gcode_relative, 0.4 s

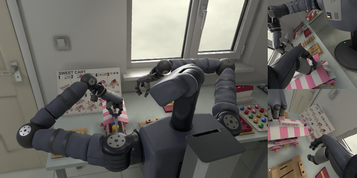R 470 -19 262, 0 0 -100, 82 57 0, 22, tips 15 28 125, 23 66 125, 6 65 125, -10 40 66, -22 39 59. L 365 159 240, 0 -6 -100, 12 99 -6, 3, tips 15 -33 124, 16 -59 125, 7 -44 63, -10 -42 56, -22 -41 51. Base. Camera -391 323 868, 81 -27 -53, -30 -95 2

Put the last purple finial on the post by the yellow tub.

T1 G91 G1 X0.0 Y0.0 Z0.0 A0.0 B0.0 C0.0 S22.2
T2 G91 G1 X0.2 Y0.0 Z-2.8 A0.0 B0.0 C0.0 S0.0
